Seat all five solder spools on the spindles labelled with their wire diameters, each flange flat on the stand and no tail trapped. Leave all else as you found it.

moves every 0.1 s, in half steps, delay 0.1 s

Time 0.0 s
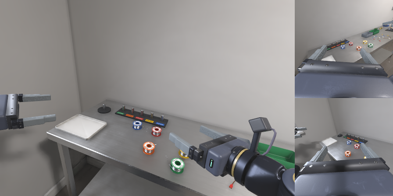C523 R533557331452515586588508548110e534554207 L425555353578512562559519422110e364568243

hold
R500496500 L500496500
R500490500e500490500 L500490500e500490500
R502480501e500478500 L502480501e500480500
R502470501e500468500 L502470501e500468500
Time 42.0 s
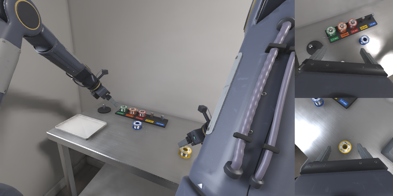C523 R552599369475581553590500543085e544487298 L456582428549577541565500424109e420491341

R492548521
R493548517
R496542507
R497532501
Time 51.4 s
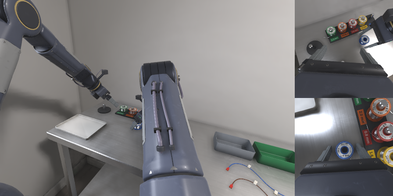C523 R492614419457587525551500586079e509522338 L456583428549577541565500424109e420491340

R501500498500500500460
R501500498500500500490
R501500498500500500490
R501500498500500500490
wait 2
R502486497
R505470499500502500500
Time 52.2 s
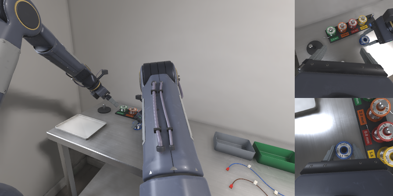C523 R492614419457587525551500586054e509522338 L456583428549577541565500424109e420491340

R518450508500512500500
R535438516500520500500e495478488
R551432523502528501500
R564432529502532501500
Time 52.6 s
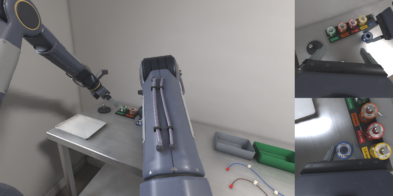C523 R495607421459587527556500583054e509518335 L456583428549577541565500424109e420491340

R576446536500534500500
R583462540501534498500
R589482541501534498500
R592492541500534500500
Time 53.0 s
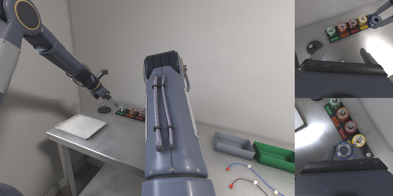C523 R511594429467587537576500566054e512517335 L456583428549577541565500424109e420491340

R581498536502530501500
R566500530503526499500
R544508519501516498500
R525516508500508500500
